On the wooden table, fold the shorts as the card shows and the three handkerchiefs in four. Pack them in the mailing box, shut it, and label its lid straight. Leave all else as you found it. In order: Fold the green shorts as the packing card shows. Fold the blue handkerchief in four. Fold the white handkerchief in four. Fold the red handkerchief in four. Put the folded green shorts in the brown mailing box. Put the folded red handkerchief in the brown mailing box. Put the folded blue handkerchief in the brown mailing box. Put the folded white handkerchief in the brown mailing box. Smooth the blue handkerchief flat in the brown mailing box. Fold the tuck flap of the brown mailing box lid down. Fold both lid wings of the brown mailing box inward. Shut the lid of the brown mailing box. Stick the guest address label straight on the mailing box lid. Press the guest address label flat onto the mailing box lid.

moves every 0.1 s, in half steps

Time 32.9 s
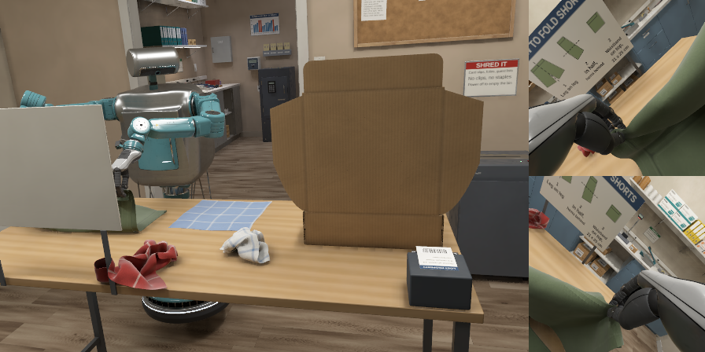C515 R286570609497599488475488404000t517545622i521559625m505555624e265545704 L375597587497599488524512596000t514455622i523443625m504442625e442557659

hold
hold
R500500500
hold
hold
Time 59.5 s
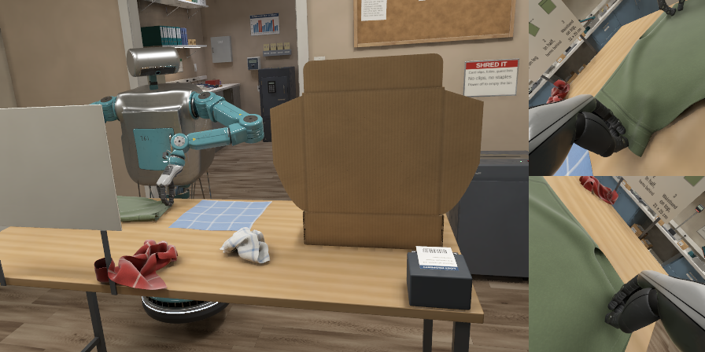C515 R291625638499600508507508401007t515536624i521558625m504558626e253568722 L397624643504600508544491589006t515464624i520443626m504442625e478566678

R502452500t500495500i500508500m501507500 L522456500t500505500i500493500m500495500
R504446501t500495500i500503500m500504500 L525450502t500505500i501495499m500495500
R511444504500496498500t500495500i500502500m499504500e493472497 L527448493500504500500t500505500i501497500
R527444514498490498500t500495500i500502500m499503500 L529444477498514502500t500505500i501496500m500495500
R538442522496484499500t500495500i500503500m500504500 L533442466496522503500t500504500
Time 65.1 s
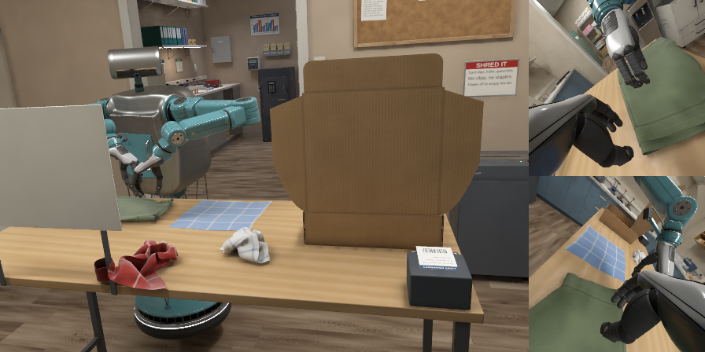C515 R369602634499600500582501443038t515520624i521573625m504573625e287556684 L390604605498600500600502507038t515480624i521427626m504426625e475546642

R552536508500476500500 L489534510500512502500
R554536509500476500500 L489532510498510502500
R554536509500476498500 L487532510499510504500
R554538509500476500500 L489532508501512504500
R552538508500476500500 L489532508501512504500
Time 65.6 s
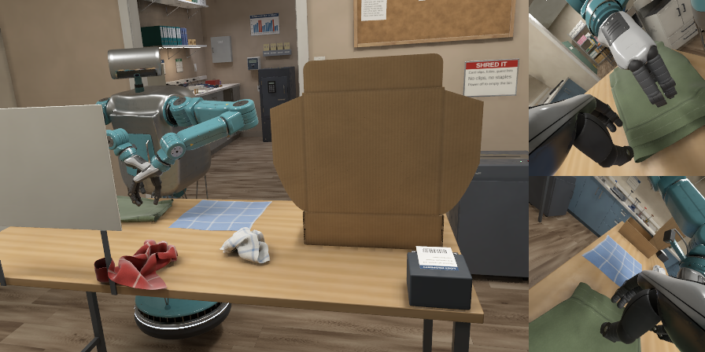C515 R384612637499600501593501463038t515520624i521573625m504573625e300563681 L387613608495600500600505496038t515480624i521427626m504426625e473548639

R550536508498476500500 L489532508500510502500
R531522505 L493520505500506502500
R511506502500496500500 L498506502
hold
hold
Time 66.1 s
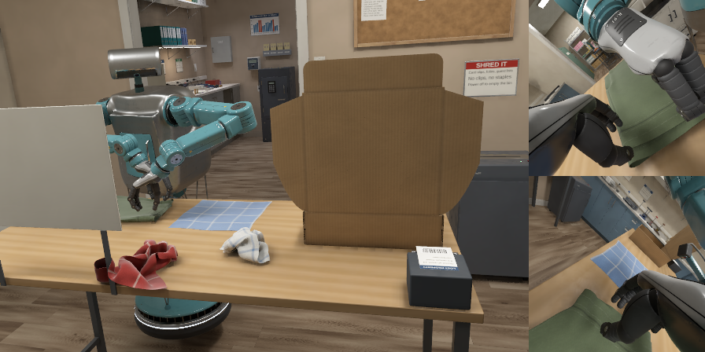C515 R390617638499600500596501474038t515520624i521573625m504573625e307566681 L386617609494600501599506491038t515480624i521427626m504426625e472550638

hold
R498514500 L498514500
R496528503 L496528503
R496534503 L496534503
R496532503 L496530503
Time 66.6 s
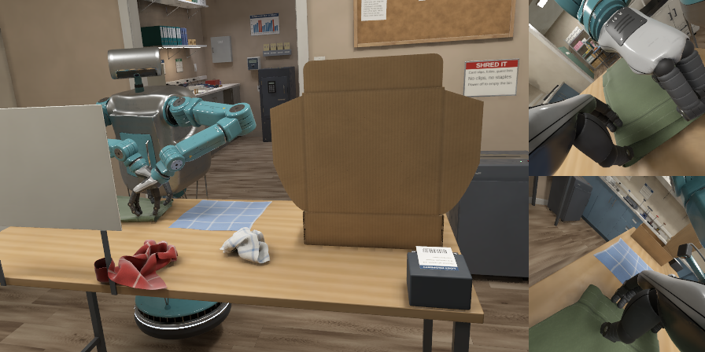C515 R390622638499600500596501473038t515520624i521573625m504573625e307569682 L385622609494600501599506491038t515480624i521427626m504426625e471551637

R498520502 L496518503
L498506502
hold
hold
hold
R500504500e503510504 L500506500
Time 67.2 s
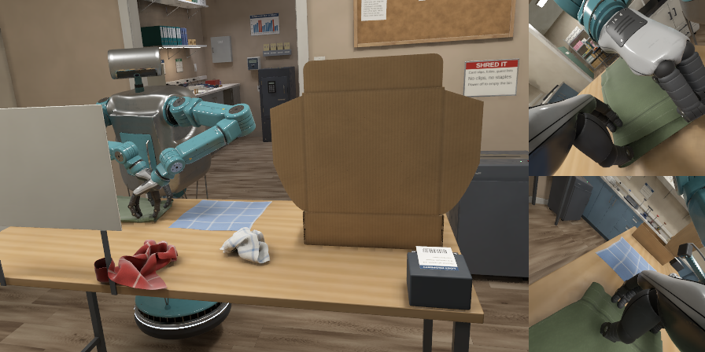C515 R390624638499600500596501473038t515520624i521573625m504573625e307570682 L385624610494600501599506491038t515480624i521427626m504426625e470552636

R500510500e505518505 L500510500
R500512500e505520507 L500512500
R500512500e505518505 L500512498
hold
Ri500501500
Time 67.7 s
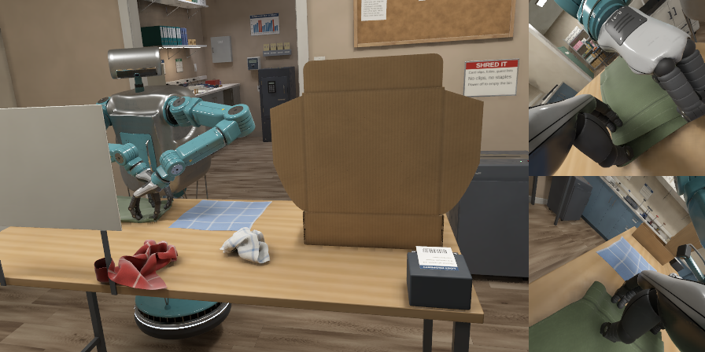C515 R390625638500600500596500473037t515520624i521572625m504572625e308574683 L385626610494600501599506491038t515480624i521427626m504426625e470552636

Lm500500501
Ri500502500m500502500 Li499499500
hold
Rt501500500m500502501
Rt501504500i500499500m500500501 L500506500i500501500m500501500
R496508501t501514498i500493499m500497500 L498508498t500492499i500507499m500503499
R492510501t502526493i499485496m500493498 L496508499t501480496i500514497m500507498
R492510501t504536486i499476492m501488496 L494506499t503467490i500521494m500511497
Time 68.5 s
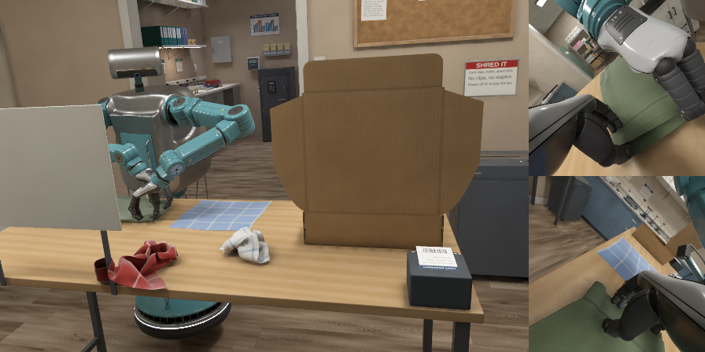C515 R390626638500600500596500473029t516527624i521570625m504572624e307574683 L385626610494600501599506491033t516477624i521430625m504428625e469553635

R492508501t503529487i499478493m501488497 L494506499500500500500t503466486i500522492m500513496
R492506501t502517493i500486496 L494504501t502476490i499516494m500512497
R492504501t502516493i500486496m500494500 L494502501i499514495m500509498
R492504501t502515494m500495500 L494502499t501485494i499513496
R492506501t502517492i500483494m500494499 L496502499t502482491i500516494m501508498
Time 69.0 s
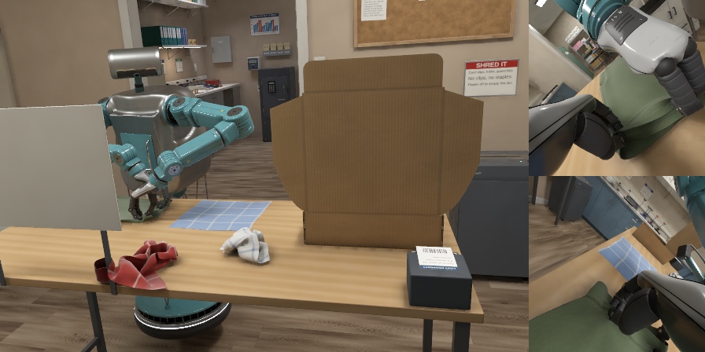C515 R388626639500600500596500473000t517545619i521559623m505559622e306574684 L383626610494600501599506491001t517457620i520442623m504440623e469553635

R490506502t501515493i500484495m500494499 L496504499t502483493i500515495
R490506502t501517492i499482494m500494498 L494504499t502481491i499517494m500508498
R490508504i498483494 L494504499t501481492i499516494
R492508503t502522489i498480492m500492498 L494504499t502476488i499519492m500509497
R490508502t502523488i499479491m500492497 L494504499t502475488i499519491
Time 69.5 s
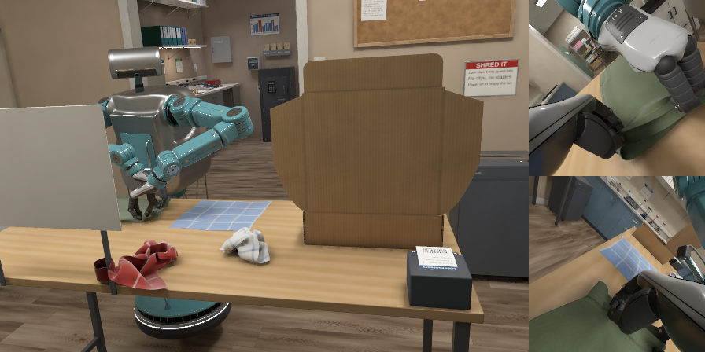C515 R387626639500600500596500473000t517544620i520559624m504557623e304575684 L382626610494600500599506491000t518458621i524444624m504444623e468554634

R490508502t503524487i500478490m500492497 L492504499t502474486i496520491m501509497
R490508500t503525487i501477490m500492497 L494504501t501473486i492517492
R490508502t503525487 L496504499i493520491
L498504498t503473485i497522489m500507497
Rt502526486i498476489m501491496 Lt504472485i500524489
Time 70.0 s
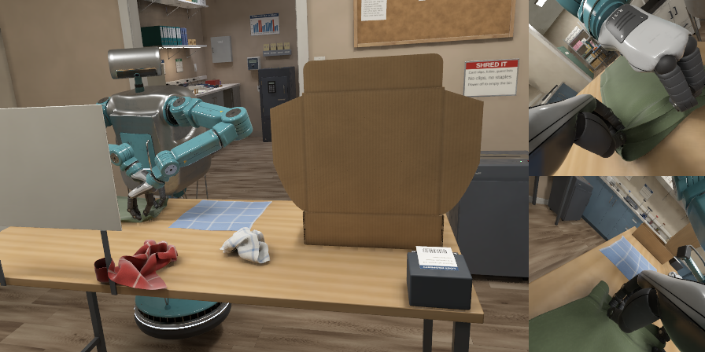C515 R386625639500600500596500473000t518545621i521559625m504555623e303575684 L380626610494600501599506491000t517457621i522444625m505447622e467554633

Ri498475489 Li497523489m500508497
hold
Rt502527485m501491496 Lt504471485i498524489
Li498524488m501508496
Rt502528485 Lt503470484m501509496
Rm500491496 Li497525488
Ri497475488
Rm500490495
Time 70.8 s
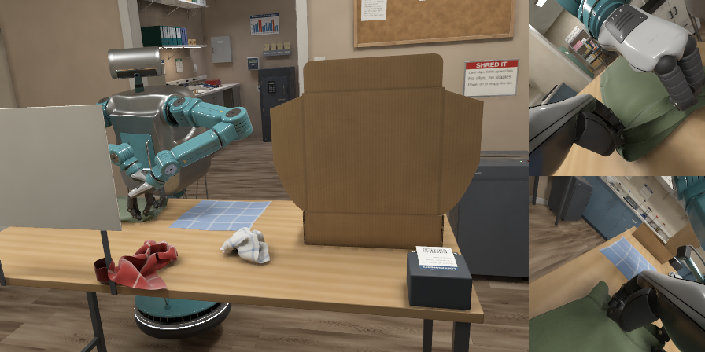C515 R386625639500600500596500473000t518544622i522558625m504555624e303575684 L380626610494600500599506491000t517457622i522444625m505448623e467554633

R498508500t502528484i497474488 L500504498t503469483
R496494503500498502500 L498490498499500496500i497525487m500509495
R494480503 L496474499499500492500
R494468503500498500500t502529484 L494464499499502492500m500510495
R496462503 L494460499499502492500
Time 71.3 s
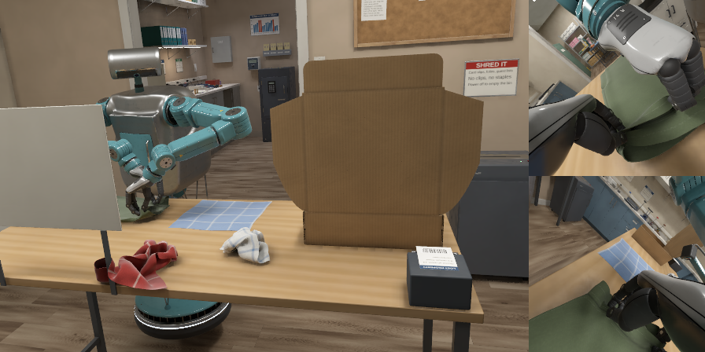C515 R384620640500600500597500474000t518544622i522558626m504553623e302573684 L380621610498600500600502490000t517457622i522444626m505448624e467553633

R494460503i497474487 L492458499
R490460502m501491495 L488456500
R488460502i497473487 L488456500
R488460502e483466495 L486458500
R488466504e481458493 L484462501
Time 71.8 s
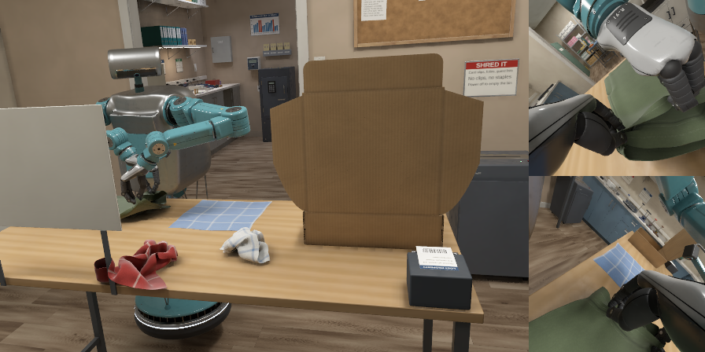C515 R382610640500600500597500474000t518544622i522558626m505553623e298567682 L377610611500600500600500490000t517457622i522444626m505448624e466552632

R484470503500498500500e479466497 L484466499
R482472503e482478501 L482468501
R484472503e482474501 L482468501
R485472505e482466499 L482468501500502500500
R484474503e482470501 L484470501
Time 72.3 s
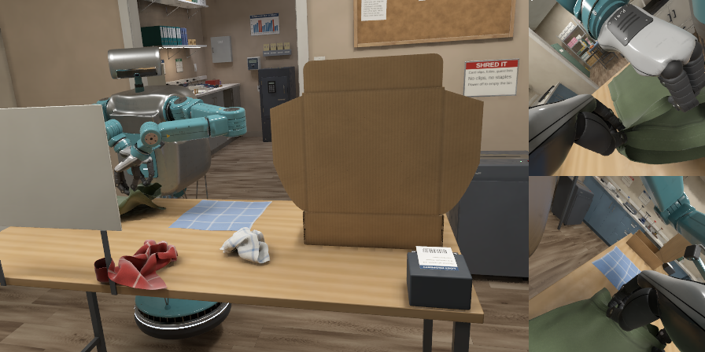C515 R377602641500600499597500475000t518544622i522558626m505553623e293558682 L372602612500600500599500489000t517457622i522444626m505448624e464552630

R490484502e488486502 L488480500
Re496496501 L496492499
R500500500
hold
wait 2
R508512499 L508510497
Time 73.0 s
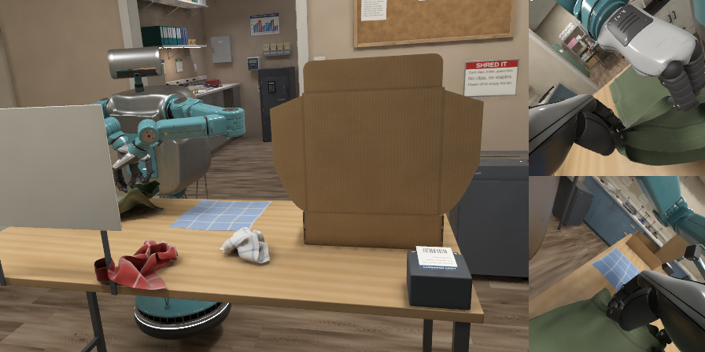C515 R377601641500600500597500475000t518544622i522558626m505553623e292556682 L371601612500600500599500489000t517457622i522444626m505448624e463552629

R518524497 L517522495
R522530498 L521528494
R522528498 L521530494
R520530499 L521528494500498500500
R520530499 L519530495
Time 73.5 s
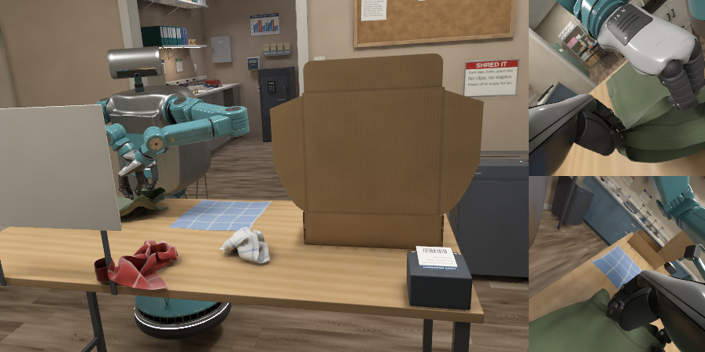C515 R381608640500600500597500475000t518544622i522558626m505553623e297560681 L377608611500600500599500490000t517457622i522444626m505448624e466552632

R518534497 L517534495
R516538497500502498500 L513538496
R514542500 L513540496
R512540500 L512540496
R512538496e519534505 L512536496499498504500
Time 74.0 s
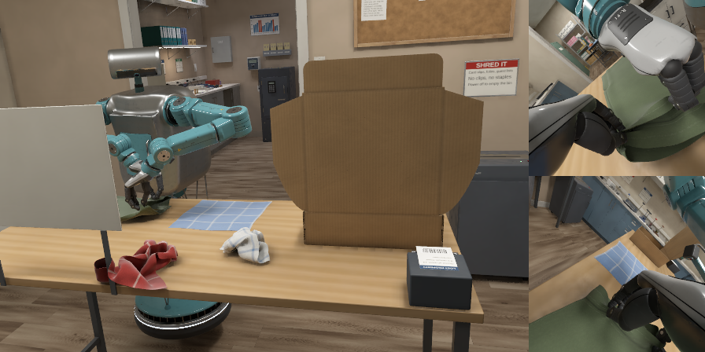C515 R385618639500600500597500474000t518544622i522558626m505553623e301566682 L380618610500600500600500490000t517457622i522444626m505448624e467553633

R511534494500500502500t502530483e523530504 L509532494499498506500
R509532494 L511532494499500508500
R507530493500502502500 L509530494501500508500
R505518495 L506520497
R502506498 L502506498
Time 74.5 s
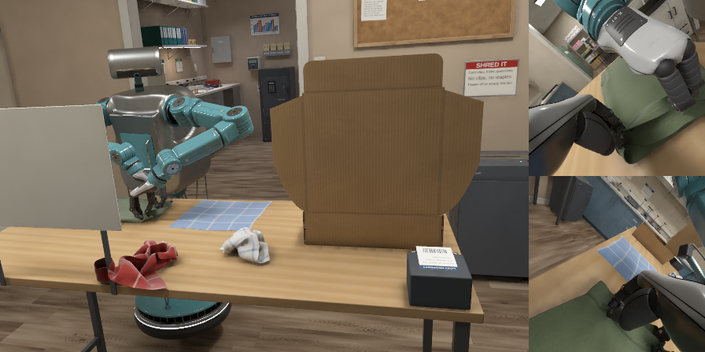C515 R387625638499600500597501474000t518544622i522558626m505553623e306571682 L382625609494600501599506491000t517457622i522444626m505448624e468553634

hold
hold
R508502499t501526486i498476489m500492497 L508500497t503472485i497523489m499508496
R516500497t499513494i498485494m500497499 L516498497t501485494i498514494m499503499
R518498497t498492501i500501499m500508501e521514503 L520498497t499506501i499497499m499492501
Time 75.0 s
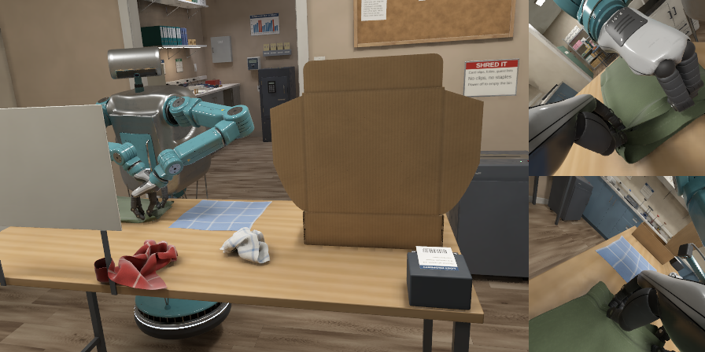C515 R389625637499600500596501474000t517544622i520558626m504554624e307571682 L384625609494600501599506491000t517458623i522444626m504447624e469553635

R516498497t498491502i501500499m500505501e522526509 L520496497t498507502i499498500m500494502
R508498497t498484502i501506499m500511501e513522506 L515494495t498514502i499492500m500489501
Rt498481502i500513500m500513501 L512490496t499518501i499486500m500485501
Rt499482501i500516501m500516501 Lt500518500i499479498m501480499
Rt500489500m500511500 L502498502t500512500i500488500m500488500
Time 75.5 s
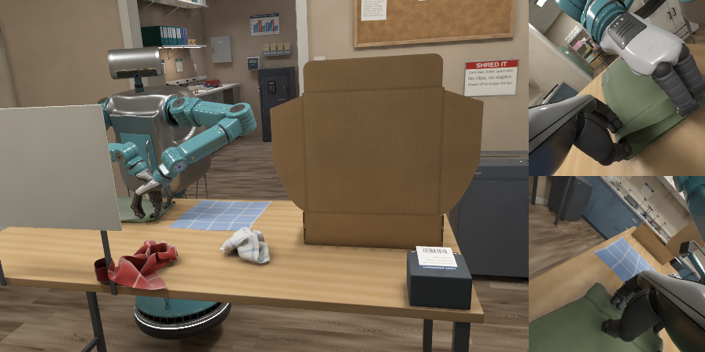C515 R391624637499600500596501474030t515524625i521569625m504569625e310575683 L388623608494600501599506491031t515476624i521430625m504429625e471551637

Lt500505500i501495500m500496500
Ri500502500
L500500500i500502500
R504490501500506500500t500496500i500504500m500504500 L504492497t500505500i500497500m500496500
R509474503500518498500t500496500i500505500m500505500 L512478496i500496500
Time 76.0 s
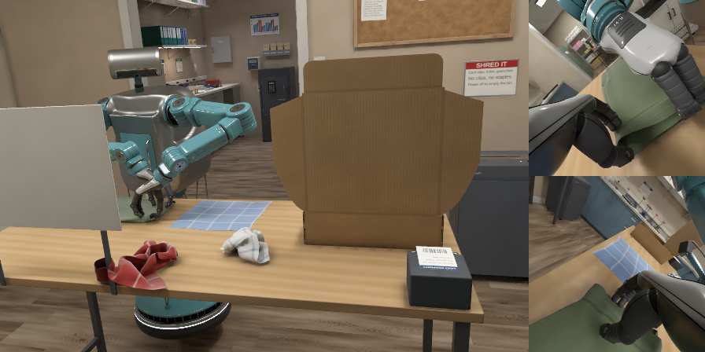C515 R391623637499600500596501470044t515517624i521577626m504577625e310574683 L388622608494600501599506491045t515483624i521423625m504423625e471551637

R511462506500522498500t500496500i500504500 L513468494t500504500
R510462509500520498500 L507464495
R510464509500516500500 L501464496
R510466509500514500500 L501466496
R510472509500510500500 L502474498
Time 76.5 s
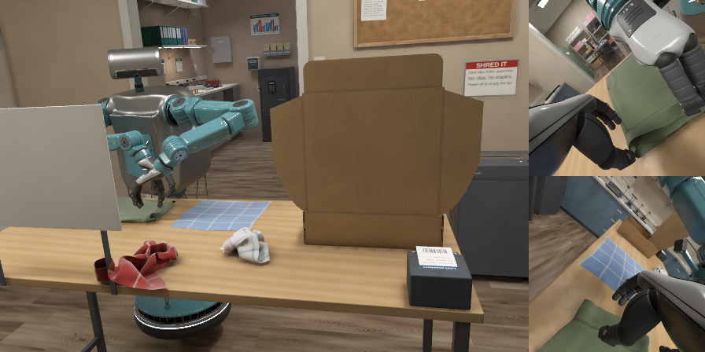C515 R394613639500600500589500455050t515514624i521579626m504580625e308570682 L390613606494600501599506491050t515485624i521421625m504421625e473548639

R505486505 L502488500
hold
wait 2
B500501500
B500509499
B501523497
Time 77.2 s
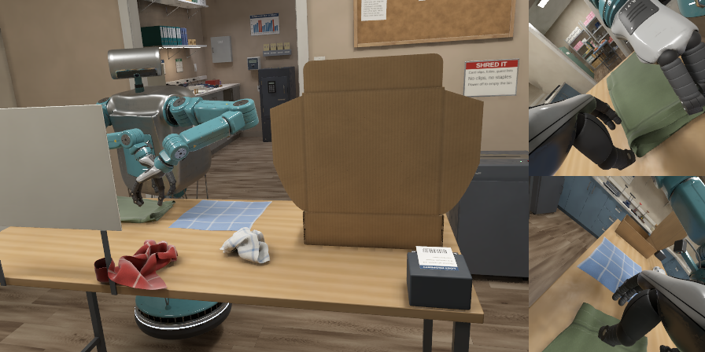C515 R395612639500600500589500454050t515514624i521579626m504580625e309570681 L390612606494600501599506491050t515485624i521421625m504421625e474547639

L504502497500500502500 B501532496
L503502495 B501529496
B501516498
hold
hold
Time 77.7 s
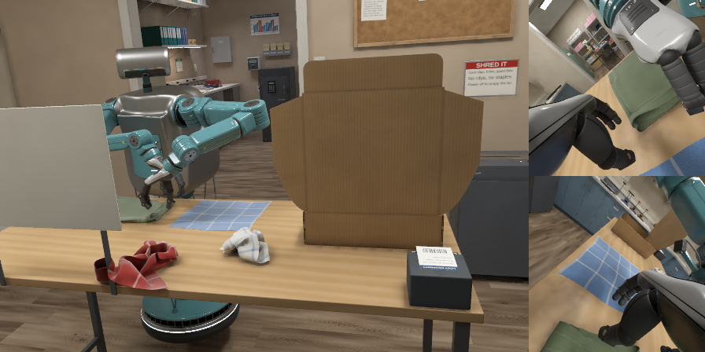C515 R404612631500600500589500454050t515514624i521579626m504580625e318570675 L399612598493600501599507490050t515485624i521421625m504421625e483547631

hold
hold
hold
hold
R489512510500492502500 L488512514
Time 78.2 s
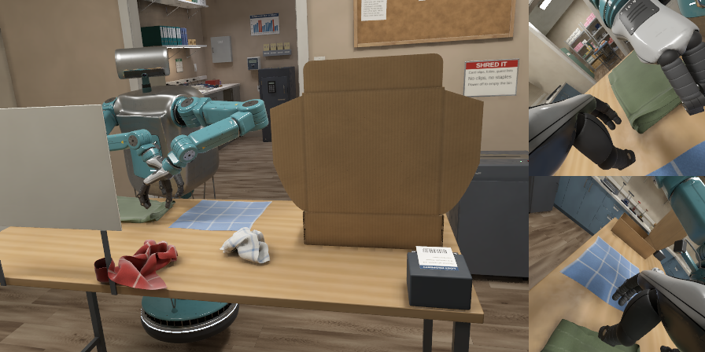C515 R403612632500600500589500454050t515514624i521579626m504580625e318570675 L398612599494600501599506490050t515485624i521421625m504421625e482547631

R479524520501484504500m500499500 L478524526500502502500
R471530523503480504500 L471530531
R474530525503480506500 L471530531501502504500
R474530525503480506500 L471530533501502504500
R475526522503482506500 L475528531500502502500
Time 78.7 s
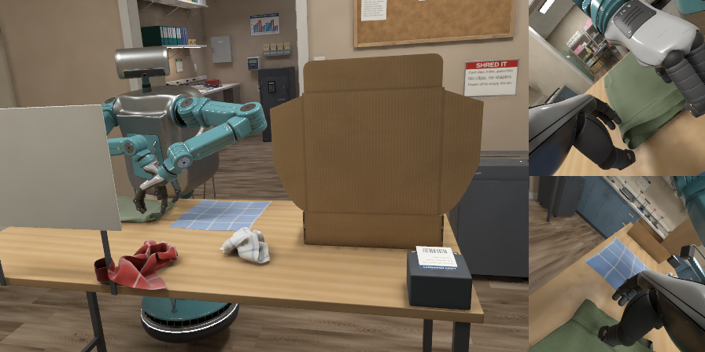C515 R397619638496600501595504469050t515514624i521579626m504579625e312573677 L391619606491600501599509488050t515485624i521421625m504421625e480550629

R482516513502488502500 L483516519500502502500
hold
R500502500500500500500
hold
hold
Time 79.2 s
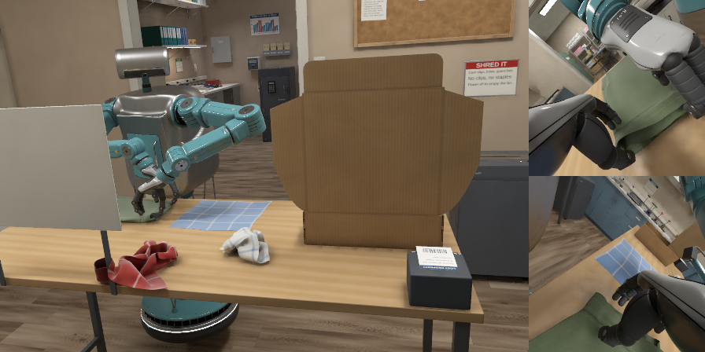C515 R394622639495600501596505474050t515514624i521579626m504579625e311574678 L389621609491600502599510487050t515485624i521421625m504421625e479552628

R502506500 L502508500
R506512499500500502500 L504516499
R506516499 L504518501
R506516499 L504516501
R504514499 L502512502
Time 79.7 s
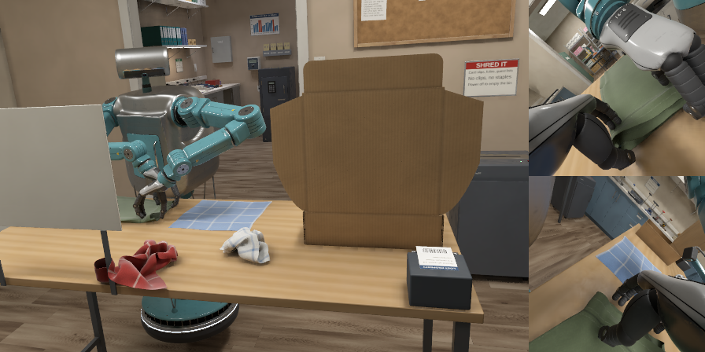C515 R395624639494600502596506474050t515514624i521579626m504579625e312575678 L390624609491600502599510487050t515485624i521421625m504421625e479552628

R502510500 L502510500
R500510500 L500510500
R500510500 L500510500
Rt500501500 Lm500501500
L502508500500500502500
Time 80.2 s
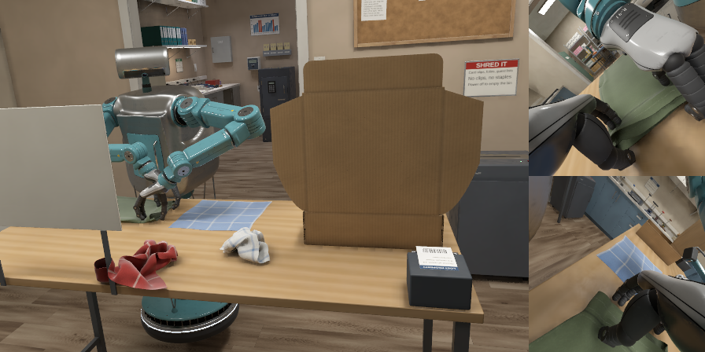C515 R396626639495600501596505474050t515514624i521579625m504579625e313576678 L390626609491600501599509488050t515486624i521421625m504421625e479553627

L500508500
hold
hold
R496508501i500499500 L498508500t500499500
R494508501501500504500t501508500i500495500m500498500 L496508501t500492500i500505500m500503500
R492508501t502520497i500487498m500494499 L494508501501500504500t501480497i499512499m500507499
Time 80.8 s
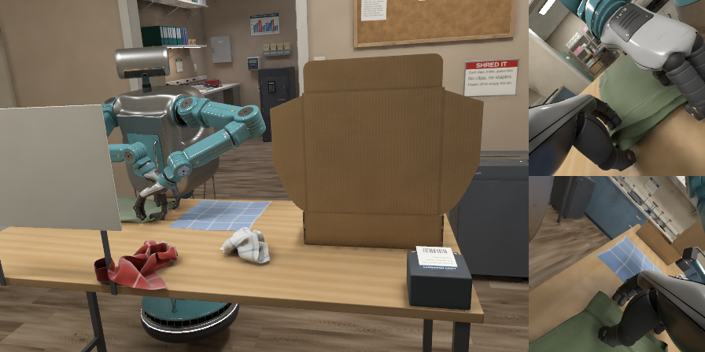C515 R396626639495600501596505474049t515515624i521579625m504578625e312576678 L390626609491600501599509488050t515486624i521421625m504421625e479553627

R490508502t502524495i500483497m500492498 L492508501501500506500t502475495i499515498m500508498
R490508500501500504500t503531491i499478495m500488498 L492508503t503467490i499520495m500512497
R494506501501500504500t503531488i499479494m500487497 L494504501501500504500t503470489i500521494m500514497
R496504501501500504500t503525491m500489498 L496504501501500504500t502479492
R494504503503500504500t502517494i500486496m500491498 L496504501501500504500t501488496m500509499
